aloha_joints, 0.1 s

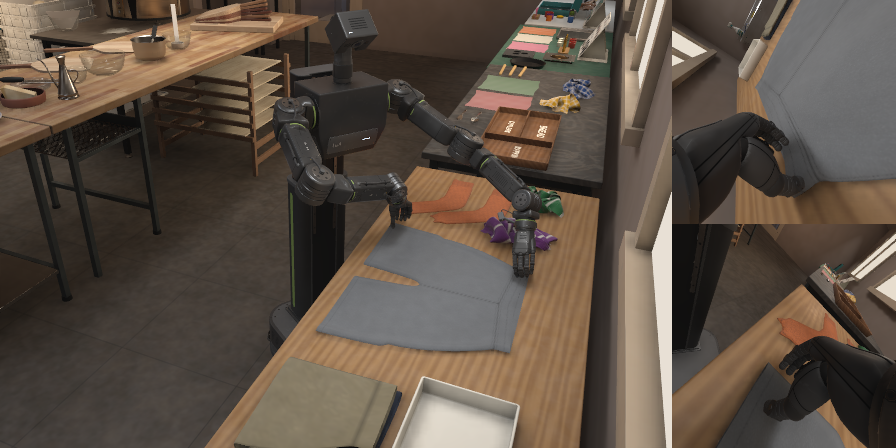R joints 72 18 -105 109 90 -46 -41, 288 79 850, 0 0 -100, -58 82 0, 44, tips 12 11 104, 18 68 105, 3 68 105, -10 68 102, -23 70 92. L joints 68 21 -69 28 98 -47 -68, 710 227 850, 17 12 -98, -57 82 0, 44, tips 12 -11 104, 18 -68 105, 3 -68 105, -10 -68 102, -23 -70 92. Torso joints 745. Base. Camera 1673 -1028 1836, -74 46 -49, 52 85 1
[1.179, 0.361, -1.211, 0.487, 1.709, -0.821, -1.180, 0.55, 0.012, -0.011, 0.104, 0.018, -0.068, 0.105, 0.003, -0.068, 0.105, -0.010, -0.068, 0.102, -0.023, -0.070, 0.092, 1.253, 0.310, -1.832, 1.896, 1.573, -0.804, -0.720, 0.55, 0.012, 0.011, 0.104, 0.018, 0.068, 0.105, 0.003, 0.068, 0.105, -0.010, 0.068, 0.102, -0.023, 0.070, 0.092, 0.745, 0.000, 0.000, 0.000]

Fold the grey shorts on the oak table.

[1.178, 0.368, -1.214, 0.500, 1.705, -0.818, -1.170, 0.54, 0.012, -0.011, 0.104, 0.018, -0.068, 0.105, 0.003, -0.068, 0.105, -0.010, -0.068, 0.102, -0.023, -0.070, 0.092, 1.254, 0.312, -1.831, 1.897, 1.576, -0.806, -0.722, 0.54, 0.012, 0.011, 0.104, 0.018, 0.067, 0.105, 0.003, 0.068, 0.105, -0.010, 0.068, 0.102, -0.023, 0.070, 0.092, 0.745, 0.000, 0.000, 0.000]
